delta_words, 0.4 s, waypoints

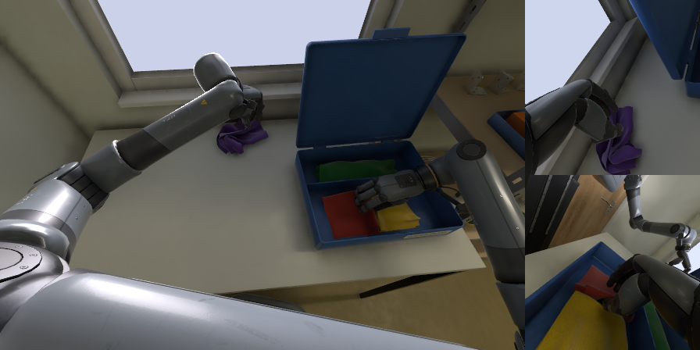R 287 554 265, -34 94 -4, -93 -35 -11, 22, tips 17 27 123, 25 66 124, 6 66 125, -14 66 121. L -34 471 520, 0 100 0, -50 0 -86, 24, tips 17 -27 123, 25 -67 124, 6 -67 124, -14 -68 121. Base. Head 10 56. Camera 1397, 0 83 56, 100 0 0

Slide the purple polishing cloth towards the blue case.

R right 38 up 10 near 11 tipaway 1 cw 2 tipright 8 open 1t500500500i501500500m500500500r500500501 L right 0 open 1t500501500i500500500m500499500r500500501 B500500500
